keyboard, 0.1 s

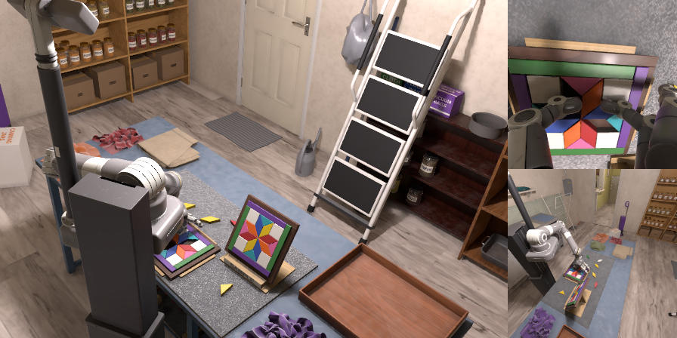R -243 1389 1501, 4 100 4, 71 -6 70, 29, tips 0 -29 158, 30 115 165, 0 24 160, -30 114 165. Base. Camera 1435, 3 57 82, 100 -6 0

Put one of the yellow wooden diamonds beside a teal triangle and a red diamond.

> d1 r6 w2 z16 thumb 0 -1 1 index 0 3 -3 middle 0 2 0 ring 0 5 -4
